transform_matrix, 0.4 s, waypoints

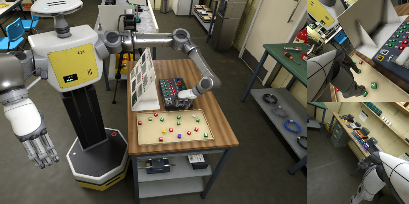R 606 -222 423, 0 0 -100, 100 0 0, 104, tips 9 -10 133, 25 112 135, 7 113 135, -11 113 131. L 492 453 123, -2 -1 -100, 72 69 -2, 25, tips 14 -22 134, 16 -80 135, 6 -47 80, -11 -43 71. Base. Camera 1033 -152 899, -59 43 -69, 57 82 3
right matrix: 0.000 1.000 -0.001 0.606 1.000 0.000 -0.002 -0.222 -0.002 -0.001 -1.000 0.423; gripper: 0.104; thumb: 0.009 -0.010 0.133; index: 0.025 0.112 0.135; middle: 0.007 0.113 0.135; ring: -0.011 0.113 0.131
left matrix: -0.690 0.723 -0.020 0.492 0.723 0.690 -0.008 0.453 0.008 -0.020 -1.000 0.123; gripper: 0.025; thumb: 0.014 -0.022 0.134; index: 0.016 -0.080 0.135; middle: 0.006 -0.047 0.080; ring: -0.011 -0.043 0.071
base: 0.000 0.000 0.000

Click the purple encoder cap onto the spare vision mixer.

right matrix: 0.000 1.000 -0.002 0.606 1.000 0.000 -0.001 -0.223 -0.001 -0.002 -1.000 0.423
left matrix: -0.743 0.669 -0.001 0.594 0.669 0.743 -0.003 0.366 -0.001 -0.003 -1.000 0.062; middle: 0.006 -0.047 0.079; ring: -0.011 -0.043 0.070
